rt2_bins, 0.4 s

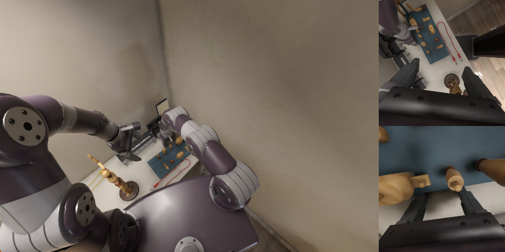R 519 -55 13, 0 0 -100, -38 92 0, 70. L 351 93 352, -3 -33 -94, -97 24 -5, 94. Base. Camera 12 -24 919, 54 -20 -82, -34 -94 0

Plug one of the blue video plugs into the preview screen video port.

0 137 131 141 127 128 128 87 126 143 138 133 128 135 62 128 128 128
